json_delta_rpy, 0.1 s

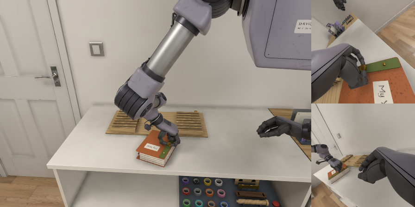R 212 -16 194, -19 83 -53, 92 34 20, 4, tips 15 37 125, 21 57 125, 5 57 125, -12 57 122, -30 58 110. L 219 361 52, 1 0 -100, -20 98 0, 7, tips 15 -30 108, 22 -58 109, 5 -45 63, -12 -43 56, -28 -40 51. Base. Camera -559 207 690, 85 24 -46, 26 -97 -2

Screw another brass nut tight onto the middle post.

{"left": {"position": {"x": -0.3, "y": -0.7, "z": 0.1}, "rotation": {"roll": -0.3, "pitch": -0.2, "yaw": -11.6}, "grip": 0.00}}
